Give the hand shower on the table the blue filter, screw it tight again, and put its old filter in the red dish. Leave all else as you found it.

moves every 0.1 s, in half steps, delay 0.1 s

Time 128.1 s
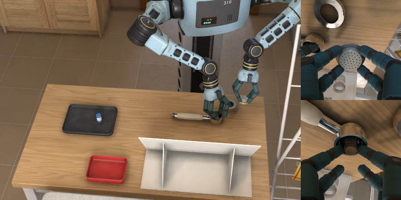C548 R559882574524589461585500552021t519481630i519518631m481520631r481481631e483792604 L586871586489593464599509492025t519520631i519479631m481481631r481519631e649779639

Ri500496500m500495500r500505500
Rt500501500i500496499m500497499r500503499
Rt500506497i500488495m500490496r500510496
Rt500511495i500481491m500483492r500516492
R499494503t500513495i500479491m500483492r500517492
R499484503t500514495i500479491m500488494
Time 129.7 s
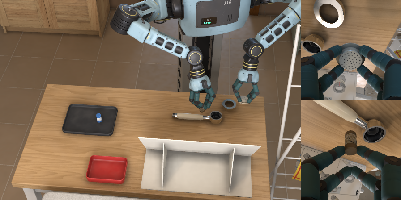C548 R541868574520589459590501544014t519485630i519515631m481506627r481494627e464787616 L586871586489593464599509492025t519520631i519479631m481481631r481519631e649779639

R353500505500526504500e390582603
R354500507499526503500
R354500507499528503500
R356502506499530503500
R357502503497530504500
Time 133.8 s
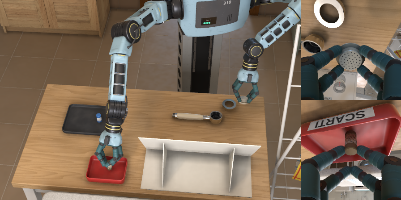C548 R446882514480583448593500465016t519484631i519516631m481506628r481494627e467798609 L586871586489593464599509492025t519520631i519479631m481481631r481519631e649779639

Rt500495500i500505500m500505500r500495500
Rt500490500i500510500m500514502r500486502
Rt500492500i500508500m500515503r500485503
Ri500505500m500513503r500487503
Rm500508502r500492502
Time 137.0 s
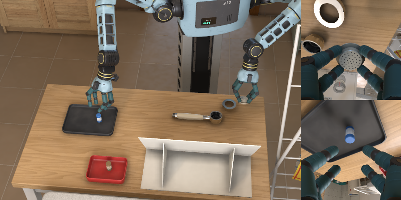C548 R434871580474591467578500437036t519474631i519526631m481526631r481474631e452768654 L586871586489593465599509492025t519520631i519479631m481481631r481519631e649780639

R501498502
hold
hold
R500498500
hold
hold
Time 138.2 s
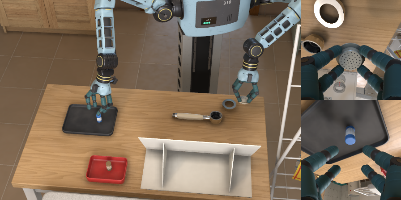C548 R432875578474591467578500437036t519474631i519526631m481526631r481474631e450772651 L586871586489593464599509492025t519520631i519479631m481481631r481519631e649779639

R493530495
R497522499
R500516500
R501512502
hold
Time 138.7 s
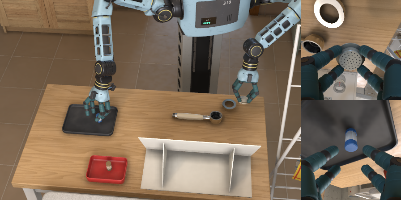C548 R430882576474591467578500437036t519473631i519526631m481526631r481474631e447777648 L586871586489593464599509492025t519520631i519479631m481481631r481519631e649779639

hold
hold
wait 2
Rt500505500i500494500m500494500r500505500
Rt500511500i500488500m500488500r500511500
Rt500511500i500488500m500488500r500511500
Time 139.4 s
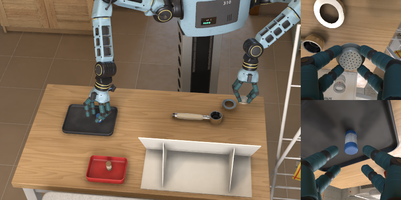C548 R430883576474591467578500437035t519474631i519525631m481525631r481475631e447777648 L586871586489593464599509492025t519520631i519479631m481481631r481519631e649779639

Rt500501500i500498500m500498500r500502500
Rt500505498i500491497m500491497r500508497
Rt500509496i500484493m500485493r500515494
R502496504t500514495i500478491m500479491r500521492
R502484504i500480491m500485493r500515493
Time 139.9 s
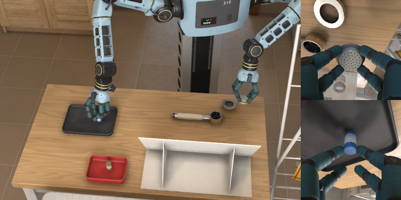C548 R430883576474591467578500437016t519483630i519515630m481511629r481488629e447777648 L586871586489593464599509492025t519520631i519479631m481481631r481519631e649779639

R504466503501498502500r500510496
R514442502501494502500m500491496
R534424501503488501500
R569430500504482498500
R603446501505476497500e524464513
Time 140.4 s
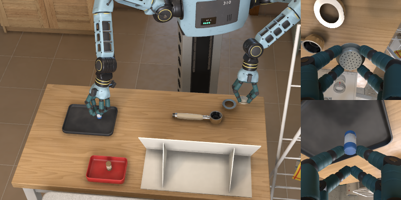C548 R432875576474591467580501439014t519484630i519514630m481505627r481494627e449773651 L586871586489593464599509492025t519520631i519479631m481481631r481519631e649779639

R630470501505470497500
R643486501507466496500e507494492
R648496501507462496500e490516489
R649498500505460497500
R649498500503458496500
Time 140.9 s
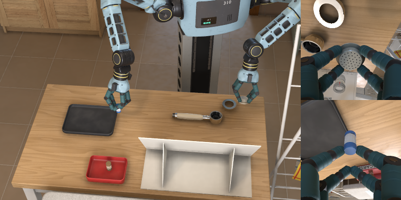C548 R456869575482592466590502456014t519484630i519514630m481505627r481494628e452769652 L586871586489593465599509492025t519520631i519479631m481481631r481519631e649779639

R649500500503456496500
R649500500503454496500e503520452
R649500500503452496500e510518444
R649500500500452496500e520512437
R649500500500452496500e531508431
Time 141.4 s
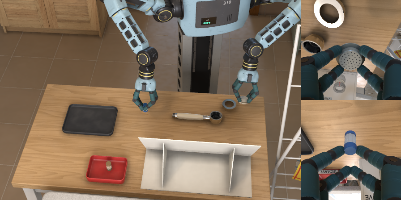C548 R485869575493593465599502485014t519484630i519515630m481505627r481494628e452772644 L586871586489593464599509492025t519520631i519479631m481481631r481519631e649779639

R649500500498452496500e542506426
R652500501497454495500e541516424
R652500501497454495500e542526422
R652500501496456495500e541538420
R651500499496458495500e544546418
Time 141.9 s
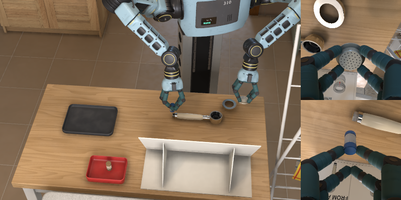C548 R515869574505593464599501517014t519484630i519515630m481505627r481494628e460774629 L586871586489593464599509492025t519520631i519479631m481481631r481519631e649779639

R651498499495460494500e555544422
R649498500495464494500e565542424
R646500502495468494500e577532431
R631508503495474494500e572538438
R606518503496478495500e565538450
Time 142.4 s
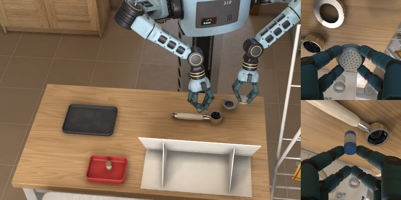C548 R545869574516592464591501542014t519484630i519515630m481505627r481494628e473780613 L586871586489593464599509492025t519520631i519479631m481481631r481519631e649779639

R571526503496484495500e545536465
R538528501
R516520501
hold
hold
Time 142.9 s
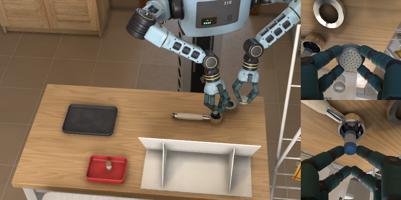C548 R559873573521591464586501551014t519484630i519515630m481505627r481494628e482786606 L586871586489593464599509492025t519520631i519479631m481481631r481519631e649779639

hold
hold
R502504504500494500500
R504508505500488500500
R506514504500476500500
R506516504500468500500
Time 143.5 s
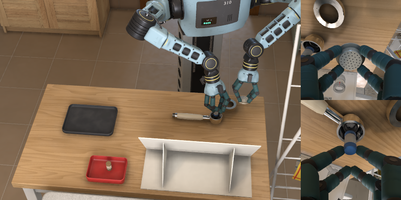C548 R559874574522591465584500554014t519484630i519514630m481505627r481494628e482787606 L586871586489593464599509492025t519520631i519479631m481481631r481519631e649779639

R504522505500468500500
R502524504500474500500
R499524503
R499520503
R501518502
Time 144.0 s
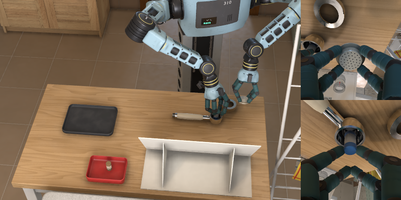C548 R560879574528591469573500568014t519484630i519514630m481505627r481494628e481789606 L586871586489593464599509492025t519520631i519479631m481481631r481519631e649779639

R502516504
R501514502
R499512503
hold
hold
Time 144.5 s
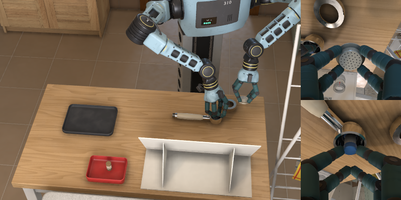C548 R560882574529591470573500569014t519484630i519514630m481505627r481494628e482791605 L586871586489593464599509492025t519520631i519479631m481481631r481519631e649779639

hold
hold
R501500502
Rt500509497i500485494m500493496r500507496
Rt500503499i500495498m500498499r500502499
R501498502t500499500i500501500m500501500r500499500
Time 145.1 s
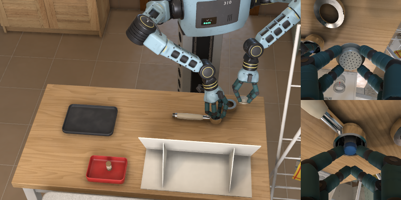C548 R560883574529591470572500569015t519484630i519515630m481505627r481494628e482791604 L586871586489593464599509492025t519520631i519479631m481481631r481519631e649779639

Rt500497500i500503500m500503500r500497500
hold
hold
hold
R499496503
Ri500501500
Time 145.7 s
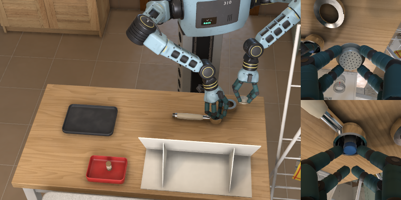C548 R560883574529591470572500569020t519481630i519517630m481508627r481491628e482791604 L586871586489593464599509492025t519520631i519479631m481481631r481519631e649779639

R499492503t500502500i500502500m500502500r500498500
R501490502t500501500m500508502r500493502
R502482504t500500501i500502501m500509503r500492503
R499470503500498500500t500498501m500509503r500492503
R491456504500492500500
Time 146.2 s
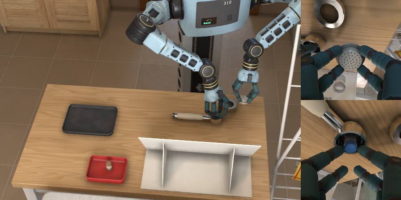C548 R560881574529591470572500569021t519481630i519519630m481514629r481486629e482790605 L586871586489593464599509492025t519520631i519479631m481481631r481519631e649779639

R480446505501484502500r500496501 L498500501
R457458508501474502500m500502501 L486500498502498499500
R435478512501464502500 L471502492506496499500
R420498515503458501500 L453502485514492497500
R418508516503456501500e423516542 L441504480521490497500
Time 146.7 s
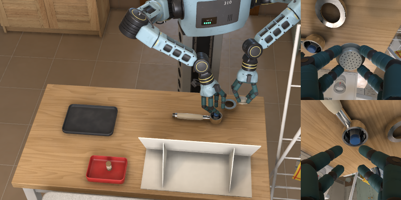C548 R555873575531591474563501577024t519480631i519520631m481520631r481480631e473787610 L585871585489593465599509493025t519520631i519479631m481481631r481519631e647780638

R420512515501454502500e436508542 L430504476527486496500
R423512516501454502500e441512543 L423506475533484495500
R423512516500454500500e436526547 L421506474535482494500t499490497i500516495m500514495r500486495
R420512515499456498500 L419506475534482492500i500515495m500513495r500487495
R420512515499458498500 L420510477530482494500i500516494m500514495r500486494
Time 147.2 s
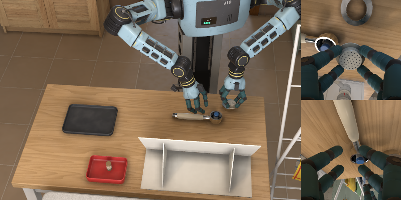C548 R539875578538591485536500593024t519480631i519520631m481520631r481480631e458791619 L571872580496598483600505504025t519520631i519479631m481481630r481519631e632787629

R423512516499464498500 L428514480524486495500r500486495
R436510516500472500500 L447520488514490497500
R453508512500482500500 L471524494t500488496i500518493m500516494r500484494
R473504509500490500500 L488518499t500490496i500516494m500514495r500486495
L498510501500500500500t500491497i500515495m500513496r500487496
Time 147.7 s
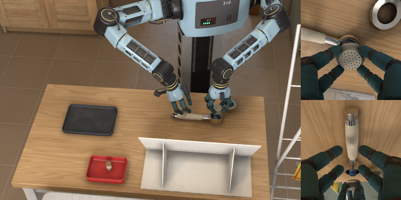C548 R524878581542591494514500599024t519480631i519520631m481520631r481480631e447800629 L558876577500600500599500514025t519520631i519479631m481481630r481518631e615798624

hold
Lr500487495
hold
hold
R501498502t500490500i500510500m500510500r500490500 L501502502
R501500502 L503506501
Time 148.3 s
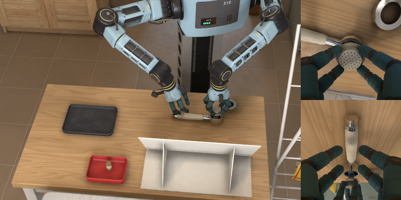C548 R522878581542591495512500599024t519480631i519520631m481520631r481480631e446801631 L557877577500600500599500514025t519520631i519479631m481481631r481518631e614799624

R506512504 L503512501
R513526503e521486474 L503518501
R517542503e528480466 L501520502
R519550502e535480458 L501520502
R515546504e532484464 L501518502
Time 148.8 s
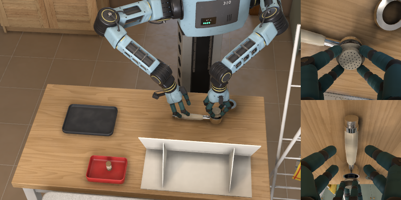C548 R524882581542591495512500599043t519470631i519530631m481530631r481470631e448799628 L558880576500600500599500514025t519520631i519479631m481481631r481518631e613800624

R510534502e526488472 L503516501
R508526503 L504512503
R505518502 L502508504
R504512503 L502504504
hold
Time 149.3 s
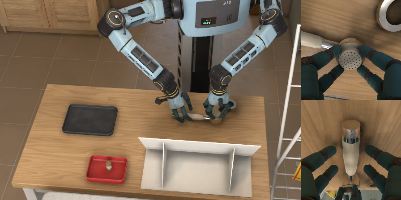C548 R526889581542591495512500599044t519470631i519530631m481530631r481470631e453797622 L558883576500600500599500514025t519520631i519479631m481481631r481518631e613802623

hold
hold
Rt500506500i500494500m500494500r500506500 Lr500488495
Rt500512500i500488500m500488500r500512500 Lt499497499i500507498m500505498r500495498
Rt500512500i500488500m500488500r500512500 Lt499510500i500493499m500491500r500509500
Rt500505500i500494500m500495500r500505500 Lt499518501i500484500m500481501r500519501
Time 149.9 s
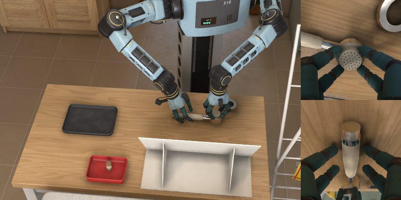C548 R526890581542591495512500599034t519475631i519526631m481526631r481474631e453797622 L558884576500600500599500514026t519520631i519479631m481481631r481518631e613802623

Rt500508497i500486495m500486495r500514495 Lt500518500i500481500m500480500r500521500
Rt500518492i500471486m500472486r500527487 Lt500511500i500486500m500486500r500515500
Rt500523489i500466481m500467481r500532482 Li500493500r500507500
Rt500519492i500471485m500480490r500520490 Li500498500
Rt500521490i500467482m500476487r500524487
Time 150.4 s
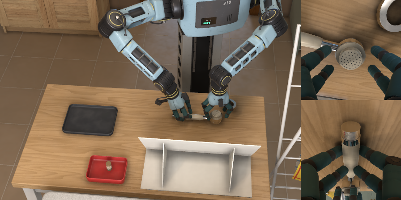C548 R526890581542591495512500599019t519483630i519517631m481512628r481488628e453797622 L558884576500600500599500514061t519539631i519461631m481462631r481538631e613802623

Ri500467481m500475486r500525486
Rt500522490 L502496504
L502484504
Rt500522489i500466480m500474485r500526485 L503470505
L515456517500502500500
L529450537500506500500
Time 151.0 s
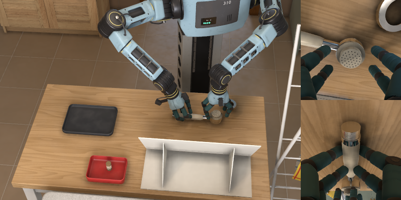C548 R526890581543590495512500599018t519483630i519517631m481512628r481488628e453797622 L558882577500600500599500514062t518539631i519461631m481461631r481539631e613801623

L552462566500512500500
L570478588500514500500
L574496597501516502500
L570510593503514501500
R503500501 L551522568
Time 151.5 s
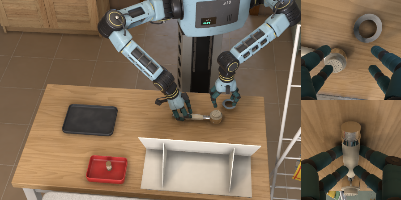C548 R526890581543590495512500599018t519483630i519517631m481512628r481488628e453797622 L567876588500600498600500507062t518539631i519461631m481461631r481539631e627790626

L532530542504506498500
L514526520502504499500
hold
Rt500523489i500464479r500527485
Rt500526487i500461474m500470481r500530481
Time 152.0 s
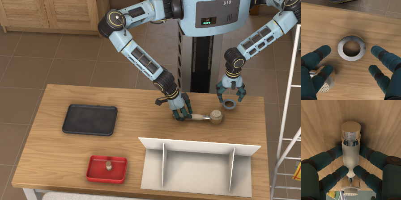C548 R526890581543590495512500599018t519483630i519517631m481512628r481488628e453797622 L574880597500600499600500502062t518539631i519461631m481461631r481539631e634789628

Rt500527485i500459471m500468478r500532478
Rt499529484i500457469m500466476r500534476
Ri500457468r500535475 L503508501
L504526503
L505544502
L504554503
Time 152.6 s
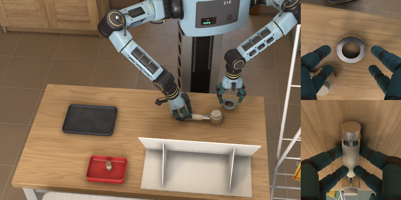C548 R526890581543590495512500599018t518483630i519517630m481512628r481488628e453797622 L574883597500600500600500502062t518539631i519461631m481461631r481539631e634790628

L503552501
L501542502
L501528502
hold
hold
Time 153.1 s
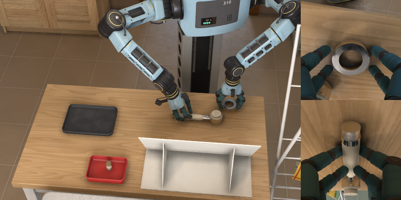C548 R526890581543590495512500599018t518483630i519517630m481512628r481488628e453797622 L574892597500600500600500501062t518539631i519461631m481461631r481539631e632795626

L504500503500500500500
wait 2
Lt500494500i500506500m500506500r500494500
Lt500497500i500505500m500505500r500495500
Lt500486498i500522496m500522496r500478496
Lt500495500i500505500m500505500r500495500
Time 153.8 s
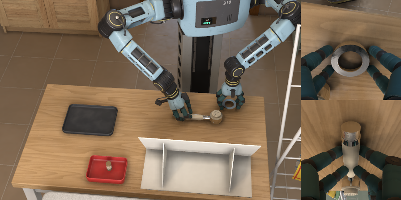C548 R526890581543590495512500599018t518483630i519517630m481512628r481488628e453797622 L574892597500600500600500501054t518535631i519465631m481465631r481535631e632795626

Lt500495500i500499500m500499500r500501500
Lt500489498i500518496m500517496r500481496
Lt500476493i500538486m500538486r500462486
Lt500467486i500550473m500550473r500451473
L501496502t500468487
L501484502500498500500i500548474m500547474r500452474
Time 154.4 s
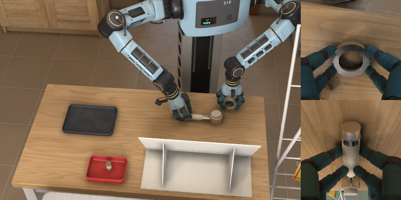C548 R526890581543590495512500599018t518483630i519517630m481512628r481488628e453797622 L574892597500600500600500501043t519529630i519470631m481471631r481530631e632795626

L501466502500494500500t499471489i500546476m500546476r500454476
L501440502500490500500t499472489i500545477m500545477r500455477
L496420497500486500500t499472490m500544478r500456478
L479412475500484500500i500544478
L457420450500480500500t499473490
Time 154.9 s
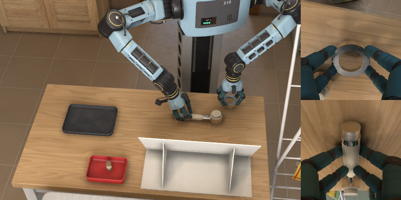C548 R526890581543590495512500599018t518483630i519517630m481512628r481488628e453797622 L574884597500600500600500506043t520529630i519470631m481471631r481529631e633791627

L437446426500478500500m500543479r500457479
L426472414500478500500i500544479
L432498420500482500500
L442512433499484503500
L463522456498488501500
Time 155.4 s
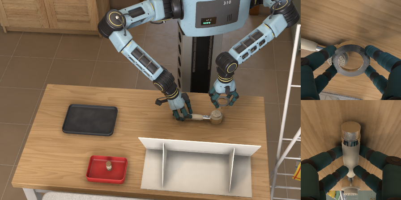C548 R526890581543590495512500599018t518483630i519517630m481512628r481488628e453797622 L563874583501600501598499520043t520529630i519470631m481471631r481530631e621793625

L480526477496492502500
L492520493
L499512498
L501504502
hold
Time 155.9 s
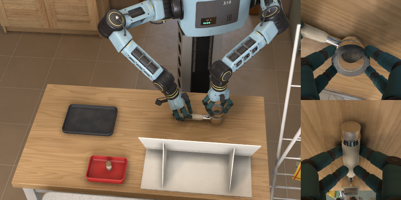C548 R526890581543590495512500599018t518483630i519517630m481512628r481488628e453797622 L558878577500600500597500525043t520529630i519470631m481471631r481530631e614799624

hold
hold
L502504504
Rt500529483i500457467m500466477r500534476 L504508503
L504516503
L503520501
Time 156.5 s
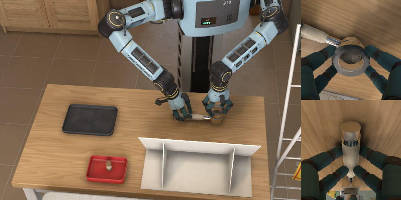C548 R526890581543590495512500599018t518483630i519517630m481512628r481488628e453797622 L558879577500600500597500525043t520529630i519470631m481471631r481530631e614799624

L501522502
L502522504
L502518504
L504516503i501544479m501543479r501457479
L503512501i501544479m501543479r501457479
